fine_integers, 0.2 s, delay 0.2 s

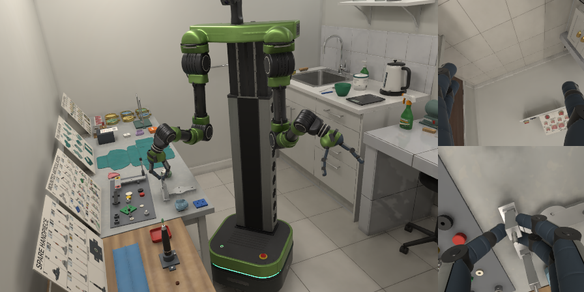R 445 -280 880, -4 6 -100, -43 90 8, 7, tips 0 -12 145, 12 14 147, -12 10 145. L 389 562 1030, 41 46 -79, -38 87 31, 126, tips 0 75 145, 12 -74 147, -12 -74 147. Base. Camera 1716 695 1705, -82 -41 -40, -42 90 -8
44457,-28027,88025,6964,-30323,-1102,708,0,-1216,14453,1152,1429,14663,-1151,976,14540,38854,56206,102978,-4092,25402,5550,12610,0,7516,14544,1151,-7404,14655,-1152,-7403,14656,0,0,0

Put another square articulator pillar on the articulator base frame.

44420,-28019,89296,6964,-30318,-1108,1742,0,-1845,14465,1151,1986,14684,-1151,1538,14533,38874,56193,102987,-4090,25397,5555,12610,0,7519,14542,1151,-7410,14652,-1152,-7410,14652,-16,5,3
